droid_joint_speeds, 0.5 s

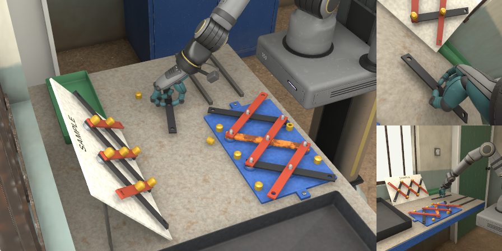R joints -20 27 -3 106 -51 22 75, 547 109 18, 0 0 -100, 97 -22 0, 4, tips 15 24 91, 15 51 91, 4 30 60. Torso joints 477. Base. Camera 907 1035 830, -31 -68 -66, -92 40 2

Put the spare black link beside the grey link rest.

[0.92, -0.19, 0.83, 0.24, 0.54, -0.24, -1.35, 1.00, 0.000, 0.000, 0.000, 0.000, 0.000, 0.000, 0.000, 0.000, 0.000, 0.000, 0.000, 0.000, 0.000]
